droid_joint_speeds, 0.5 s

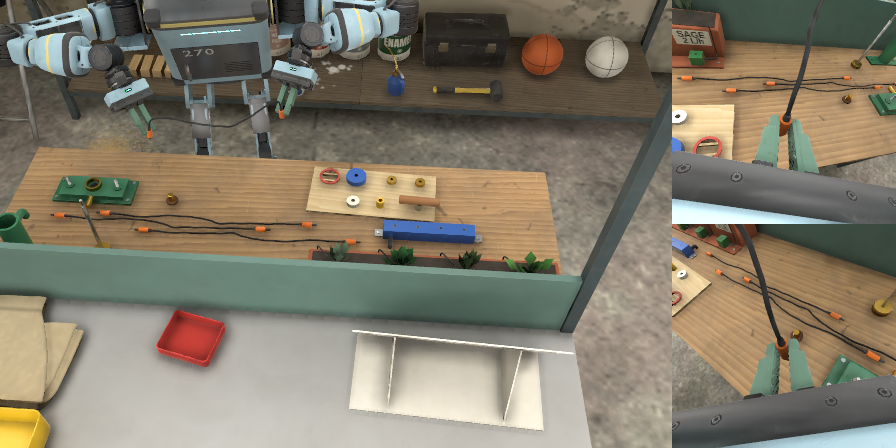R joints 134 64 -92 135 -111 58 46, 492 -178 195, 63 39 -67, 55 -83 4, 12. L joints 128 69 -85 141 -119 57 53, 483 183 213, 71 -41 -57, -50 -86 0, 12. Torso joints 377. Base. Camera 1877 155 1398, -64 8 -77, 13 99 -1

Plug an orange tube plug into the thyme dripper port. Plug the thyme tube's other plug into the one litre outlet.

[0.05, 0.12, -0.05, 0.16, -0.25, -0.10, 0.29, 1.00, 0.01, 0.00, 0.01, 0.00, 0.01, 0.01, 0.00, 1.00, -0.003, 0.000, 0.000, 0.000]
